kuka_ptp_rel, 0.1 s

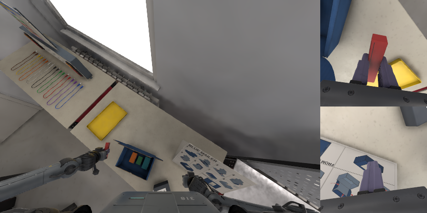R joints -20 54 -76 131 31 -73 52, 39 -177 156, 0 0 -100, 0 100 0, 0. L joints 4 82 -77 118 -4 -35 88, 195 394 126, 24 -1 -97, 4 100 0, 23. Torso joints 710. Base. Head 0 69. Camera 216 0 967, 36 0 -93, 0 -100 0

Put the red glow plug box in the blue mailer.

R: GRIP(0.3)
L: PTP_REL {A1 -0.58, A2 -2.00, A3 -0.58, A4 1.33, A5 1.33, A6 -2.49, A7 -4.39}
L: GRIP(0.4)
